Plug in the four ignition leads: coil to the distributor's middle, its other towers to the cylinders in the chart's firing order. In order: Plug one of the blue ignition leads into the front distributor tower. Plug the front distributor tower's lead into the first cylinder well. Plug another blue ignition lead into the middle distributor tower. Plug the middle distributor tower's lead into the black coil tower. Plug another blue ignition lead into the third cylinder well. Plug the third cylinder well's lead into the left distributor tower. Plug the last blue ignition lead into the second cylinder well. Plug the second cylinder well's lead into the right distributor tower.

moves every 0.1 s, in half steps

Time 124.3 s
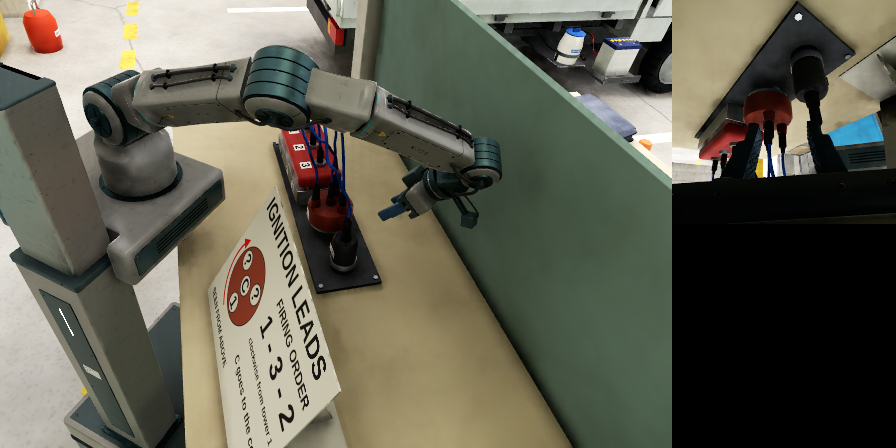C543 R535664437448578534445500416045e483587411

hold
R500500500
hold
hold
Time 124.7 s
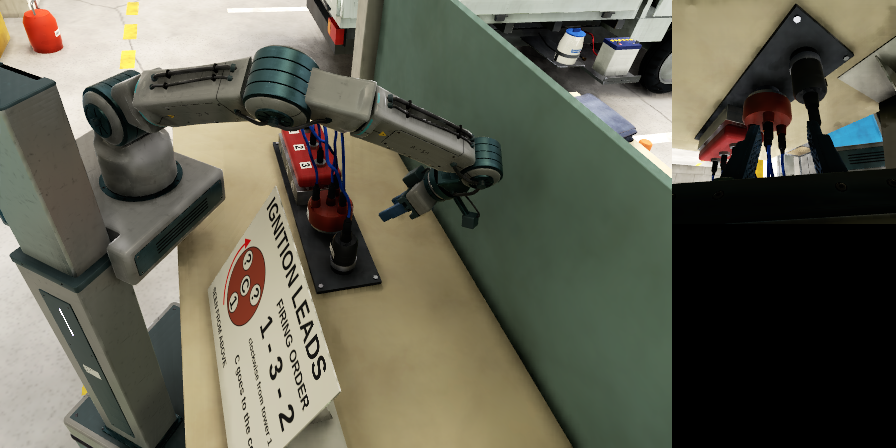C543 R535664437448579533445500416045e483587411

hold
hold
hold
hold
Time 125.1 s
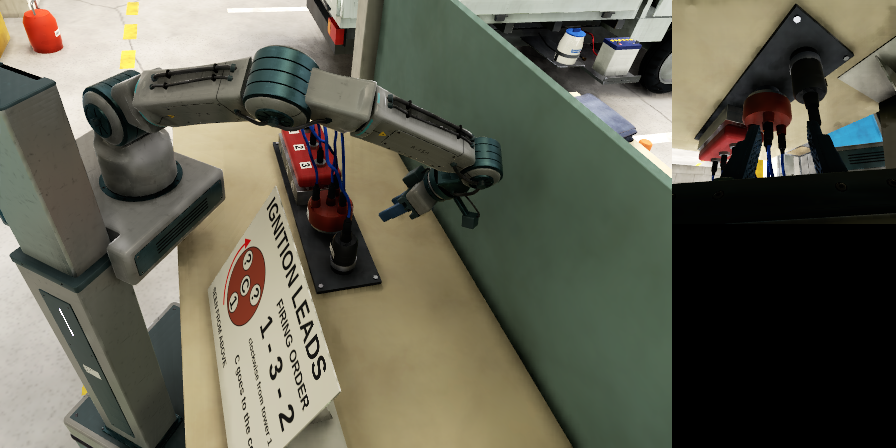C543 R535664437448579533445500416045e483587411

done
